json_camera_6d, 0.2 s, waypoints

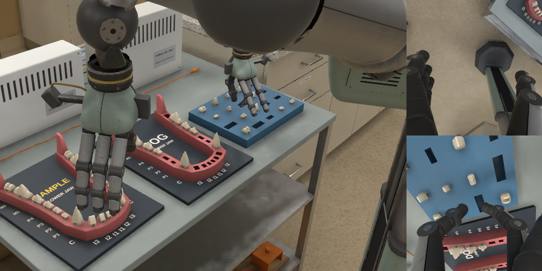R 106 -109 1622, -5 84 55, 57 47 -67, 19, tips 0 -19 145, 23 103 129, 0 18 146, -23 102 129. L -131 52 796, -5 84 54, 18 -52 83, 126, tips 0 76 145, 23 -74 147, 0 -74 147, -23 -74 147. Base. Camera 882, 5 -84 -54
{"right": {"position": [0.106, -0.109, 1.622], "rotation": [0.820, -0.281, 0.499, 0.571, 0.470, -0.673], "gripper": 0.019, "thumb": [0.000, -0.019, 0.145], "index": [0.023, 0.103, 0.129], "middle": [0.000, 0.018, 0.146], "ring": [-0.023, 0.102, 0.129]}, "left": {"position": [-0.131, 0.052, 0.796], "rotation": [-0.983, -0.137, 0.126, 0.180, -0.523, 0.833], "gripper": 0.126, "thumb": [0.000, 0.076, 0.145], "index": [0.023, -0.074, 0.147], "middle": [0.000, -0.074, 0.147], "ring": [-0.023, -0.074, 0.147]}, "base": [0.000, 0.000, 0.000]}

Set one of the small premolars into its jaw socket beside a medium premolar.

{"right": {"position": [0.121, -0.112, 1.635], "rotation": [0.727, -0.345, 0.593, 0.685, 0.421, -0.595], "gripper": 0.019, "thumb": [0.000, -0.019, 0.145], "index": [0.023, 0.103, 0.130], "middle": [0.000, 0.017, 0.146], "ring": [-0.023, 0.102, 0.129]}, "left": {"position": [-0.131, 0.052, 0.796], "rotation": [-0.982, -0.138, 0.126, 0.180, -0.522, 0.833], "gripper": 0.126, "thumb": [0.000, 0.076, 0.145], "index": [0.023, -0.074, 0.147], "middle": [0.000, -0.074, 0.147], "ring": [-0.023, -0.074, 0.147]}, "base": [0.000, 0.000, 0.000]}
